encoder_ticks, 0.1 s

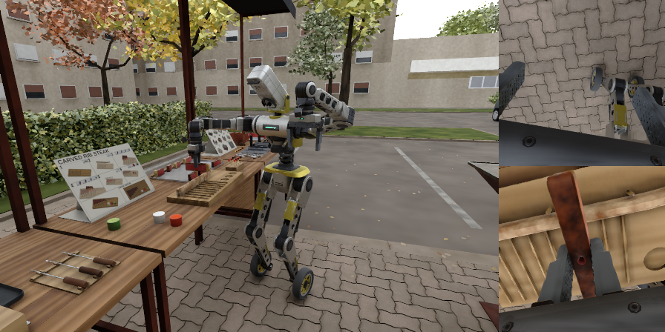R joints 93 46 -89 93 -88 93 112, 478 -228 146, -1 0 -100, -91 -42 1, 19. L joints 120 58 -97 71 -81 113 -166, 465 419 323, 0 0 -100, 0 -100 0, 110. Torso joints 398. Base. Camera 1380 937 518, -73 -63 -26, -65 76 -1
3101,2576,1033,3111,1049,3108,3327,19,3417,2705,941,2854,1131,3329,159,110,398,0,0,2048

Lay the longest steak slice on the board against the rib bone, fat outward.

3098,2430,1036,2950,1040,3104,3317,15,3417,2705,941,2853,1131,3329,159,110,398,0,0,2048
